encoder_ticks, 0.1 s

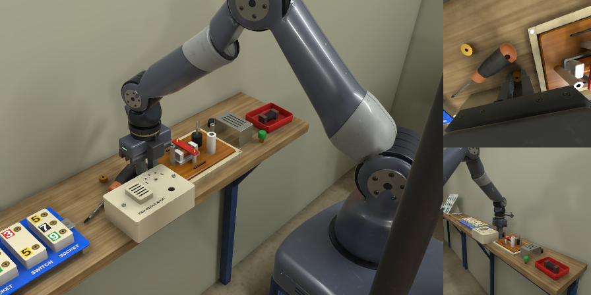R joints -25 51 79 0 50 -162, 518 216 21, 0 1 -100, 11 -99 -1, 18. Torso joints 524. Base. Camera -242 671 720, 61 -55 -57, -64 -76 4
1762,2627,2944,2053,2616,209,18,524,0,0,2048

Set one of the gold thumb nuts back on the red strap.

1762,2589,2941,2053,2658,210,0,525,0,0,2048
